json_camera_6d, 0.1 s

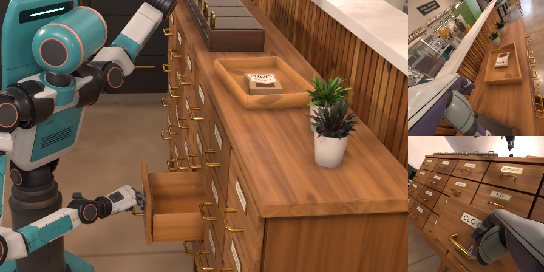R -225 217 2011, 33 42 85, 70 -71 9, 12, tips 15 34 122, 21 61 122, 4 61 123, -13 61 119, -27 61 107. L 68 -462 1915, -4 90 42, -80 -29 52, 93, tips 15 10 122, 21 -103 119, 4 -105 123, -13 -106 119, -28 -102 98. Camera 1572, 4 -90 -42
{"right": {"position": [-0.225, 0.217, 2.011], "rotation": [-0.638, -0.562, 0.527, 0.698, -0.711, 0.086], "gripper": 0.012, "thumb": [0.015, 0.034, 0.122], "index": [0.021, 0.061, 0.122], "middle": [0.004, 0.061, 0.123], "ring": [-0.013, 0.061, 0.119], "little": [-0.027, 0.061, 0.107]}, "left": {"position": [0.068, -0.462, 1.915], "rotation": [-0.596, 0.317, -0.738, -0.802, -0.286, 0.525], "gripper": 0.093, "thumb": [0.015, 0.010, 0.122], "index": [0.021, -0.103, 0.119], "middle": [0.004, -0.105, 0.123], "ring": [-0.013, -0.106, 0.119], "little": [-0.028, -0.102, 0.098]}}

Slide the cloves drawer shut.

{"right": {"position": [-0.184, 0.216, 2.017], "rotation": [-0.610, -0.553, 0.567, 0.705, -0.706, 0.070], "gripper": 0.012, "thumb": [0.015, 0.034, 0.122], "index": [0.021, 0.060, 0.123], "middle": [0.004, 0.061, 0.123], "ring": [-0.013, 0.062, 0.119], "little": [-0.028, 0.065, 0.107]}, "left": {"position": [0.068, -0.462, 1.915], "rotation": [-0.595, 0.317, -0.738, -0.802, -0.286, 0.524], "gripper": 0.093, "thumb": [0.015, 0.010, 0.122], "index": [0.021, -0.103, 0.119], "middle": [0.004, -0.105, 0.123], "ring": [-0.013, -0.106, 0.119], "little": [-0.028, -0.102, 0.098]}}
